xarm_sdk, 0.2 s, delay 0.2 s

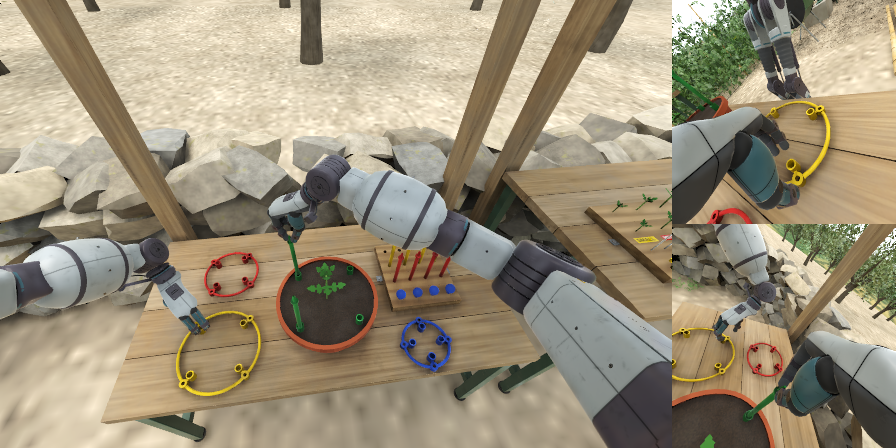R 649 162 323, -1 0 -100, 33 94 0, 0, tips 22 47 153, 25 71 155, 9 56 79. L 501 484 66, 0 0 -100, 57 82 0, 61, tips 22 -18 153, 34 -98 154, 9 -99 154. Head 3 46. Camera 136 4 909, 70 4 -72, 5 -100 0
right.set_servo_cartesian([648.9, 161.7, 323.0, 179.9, -0.4, 160.8])
right.set_gripper_position(0)
right.move_thumb(22.1, 46.8, 152.8)
right.move_index(25.0, 70.9, 154.5)
right.move_middle(8.9, 55.5, 79.0)
left.set_servo_cartesian([501.0, 484.0, 66.3, 180.0, 0.1, 145.3])
left.set_gripper_position(433)
left.move_thumb(21.7, -17.5, 153.1)
left.move_index(33.8, -98.3, 154.4)
left.move_middle(9.0, -98.8, 154.5)
head.move(2.9, 45.9)

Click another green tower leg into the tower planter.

right.set_servo_cartesian([648.0, 160.7, 311.2, 179.9, -0.4, 160.8])
right.set_gripper_position(2)
right.move_thumb(23.5, 55.6, 150.1)
right.move_index(26.2, 62.3, 151.6)
right.move_middle(8.9, 55.5, 78.9)
left.set_servo_cartesian([500.7, 484.1, 65.9, 180.0, 0.1, 145.3])
left.set_gripper_position(436)
left.move_thumb(21.4, -16.7, 153.4)
left.move_index(33.7, -98.2, 154.1)
left.move_middle(9.0, -98.7, 154.5)
